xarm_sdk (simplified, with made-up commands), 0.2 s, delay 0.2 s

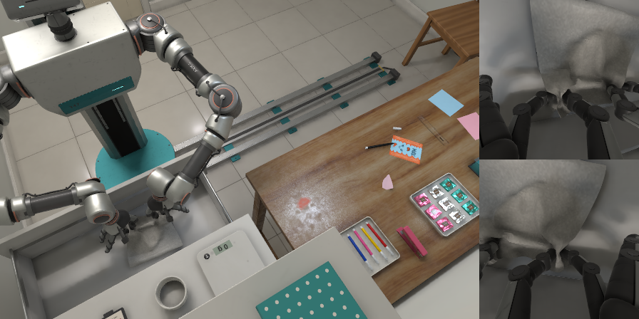R 516 -124 642, 2 11 -99, 13 -99 -11, 1, tips 0 -12 145, 23 100 132, 0 6 148, -23 99 132. L 524 0 647, 1 -24 -97, -11 -97 24, 2, tips 0 12 146, 23 -100 131, 0 -8 145, -23 -100 131. Base. Camera 1050 30 1857, -42 25 -87, 51 86 1
right.set_servo_cartesian([516.2, -123.6, 642.2, -173.9, -2.2, 7.3])
right.set_gripper_position(3)
right.move_thumb(0.0, -12.3, 145.4)
right.move_index(23.0, 99.8, 131.7)
right.move_middle(0.0, 5.9, 148.3)
right.move_ring(-23.0, 98.9, 131.7)
left.set_servo_cartesian([523.9, -0.3, 646.6, 166.4, -2.3, -5.8])
left.set_gripper_position(16)
left.move_thumb(0.0, 12.0, 145.6)
left.move_index(23.0, -99.7, 131.1)
left.move_middle(0.0, -8.0, 144.8)
left.move_ring(-23.0, -100.0, 131.2)
base.move(0.0, 0.0, 0.0)

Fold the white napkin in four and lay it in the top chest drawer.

right.set_servo_cartesian([513.5, -123.6, 626.5, -179.2, -1.5, 7.0])
right.set_gripper_position(0)
right.move_thumb(0.0, -7.8, 143.7)
right.move_index(23.0, 102.3, 129.3)
right.move_middle(0.0, -2.9, 144.0)
right.move_ring(-23.0, 99.2, 132.3)
left.set_servo_cartesian([521.5, -0.2, 641.5, 164.1, -2.3, -6.1])
left.set_gripper_position(0)
left.move_thumb(0.0, 8.3, 143.8)
left.move_index(23.0, -100.0, 130.9)
left.move_middle(0.0, -1.2, 141.9)
left.move_ring(-23.0, -99.4, 131.5)
